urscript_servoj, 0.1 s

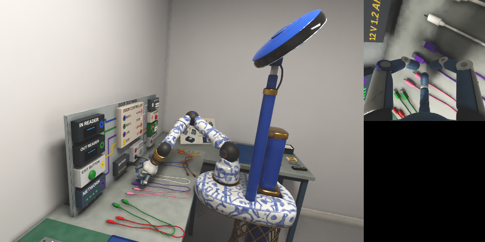R joints 40 66 75 125 68 -63 95, 546 105 38, 52 -1 -85, -85 2 -52, 23, tips 0 -19 133, 17 10 132, -17 10 133. Torso joints 573. Base. Camera 137 1055 663, 19 -95 -24, -97 -22 8
servoj([0.7057, 1.1488, 1.3107, 2.1778, 1.1833, -1.1039, 1.6615])
rq_move(214)
set_thumb([0.000, -0.019, 0.133])
set_index([0.017, 0.010, 0.132])
set_middle([-0.017, 0.010, 0.133])
set_torso([0.573])
set_base([0.000, 0.000, 0.0000])

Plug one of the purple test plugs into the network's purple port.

servoj([0.6656, 1.1900, 1.2543, 2.1277, 1.1345, -1.0975, 1.6862])
set_base([0.000, 0.000, 0.0001])
